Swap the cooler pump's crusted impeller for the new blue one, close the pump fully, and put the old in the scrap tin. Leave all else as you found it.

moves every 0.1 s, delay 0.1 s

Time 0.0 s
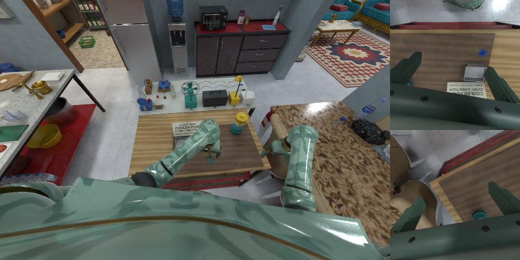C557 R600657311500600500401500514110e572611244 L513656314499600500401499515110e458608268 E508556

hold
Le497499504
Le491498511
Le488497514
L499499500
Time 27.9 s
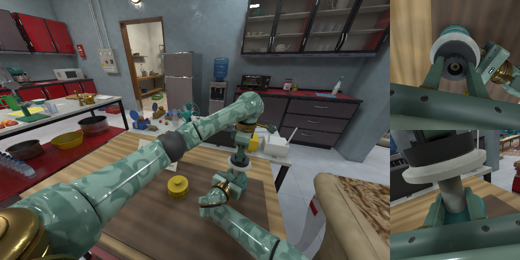C529 R550608357566504575575500434033e553584258 L546589353500600500454500411038e482557329 E535528

R500504499499500501500 L500500501499465501500
L500499501499450501500
L500499501499442501500
L500499501499439500500
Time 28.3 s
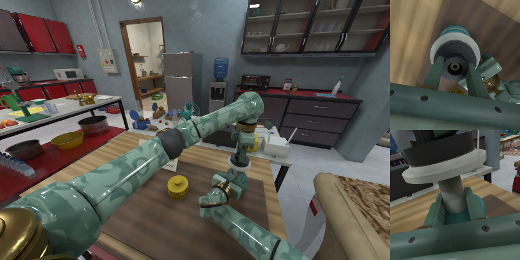C529 R550608357566504575575499434033e553584258 L546589353500600501486501401038e481554330 E535528

L500499501498439500500
L500499501498440500500
L500499501498439500500
L500499501498439499500
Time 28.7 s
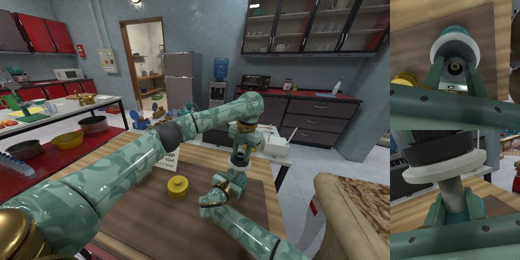C529 R550608357566504575575499434033e553584258 L546589354499600501575501434038e479549331 E535528

L500499501498439499500
L501499501498439499500
R500504499 L501499501499439499500
L501499501499438499500
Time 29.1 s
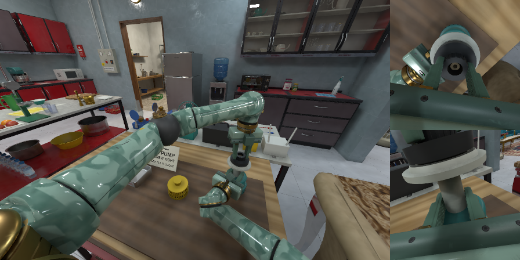C529 R550608357566504575575499434033e553584258 L546589353499600500599501516038e479543332 E535528

L500499502499439498500
L500499502500440498500
L500499502500439499500
L501499502500439499500
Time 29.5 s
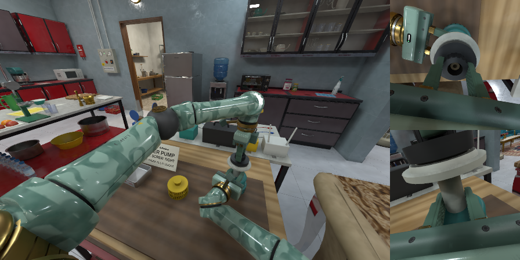C529 R550608357566504575575499434033e553584258 L546589353499600500550501587038e478538331 E535528

L500499502500439499500
L500499502500439499500e501483498
L500499501500439500500
L500499501500439500500
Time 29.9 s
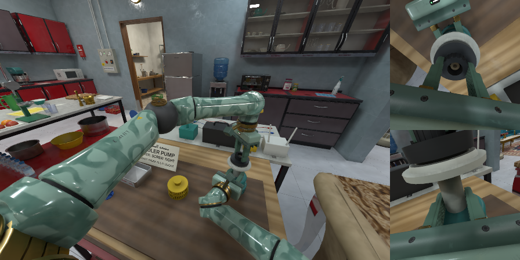C529 R550608357566504575575500434033e553584258 L546589353500600500463500593038e478533331 E535528

L501498501499439500500
L501498501499440499500
L501499501499440499500
L501499501499440499500e501496499
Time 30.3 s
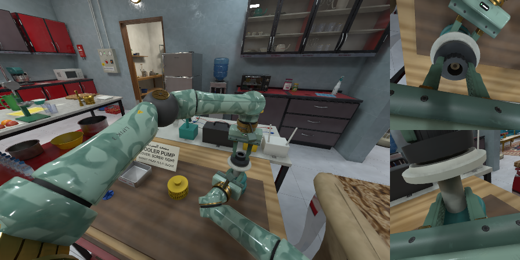C529 R550608357566504575575499434033e553584258 L546589354499600500404499530038e479527329 E535528

L501499501499439499500
L501499501499439499500
L501499501499441499500
L501499501499447499500
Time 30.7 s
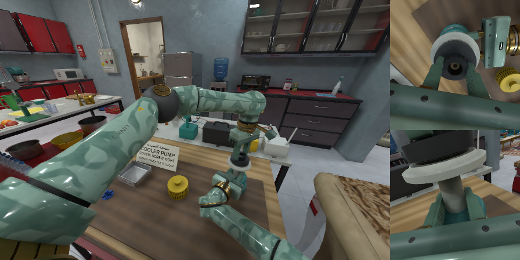C529 R550608357566504575575499434033e553584258 L546589354499600500411499454038e480524327 E535528

L502499501500455499500
L502499501500473499500
hold
hold
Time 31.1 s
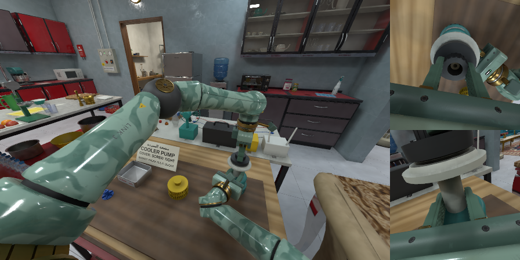C529 R550608357566504575575500434033e553584258 L546589353499600500465500406038e481521326 E535528

hold
L502498501500500498514
L502498501500503498500
L501498501500518499500
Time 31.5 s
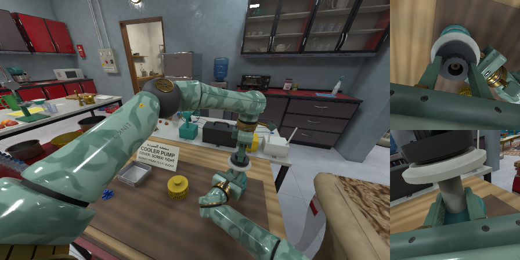C529 R550608357566504575575500434033e553584258 L546589353499600500467500406046e481520326 E535528

L500500500500535500500
L500501500500548500500
L500501500501556500500
L500500500501559500500
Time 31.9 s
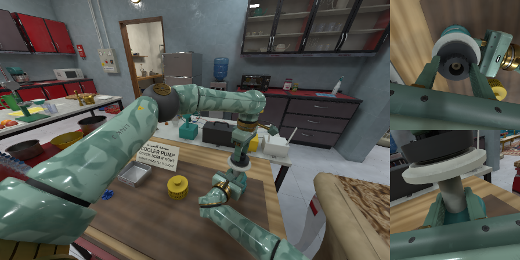C529 R550608356566504575575500434033e553584258 L546588354500600500422500438052e480524327 E535528

L499500500500560500500
L500500500500560500500e496511503
L500500500501560500500
L500500500501561500500
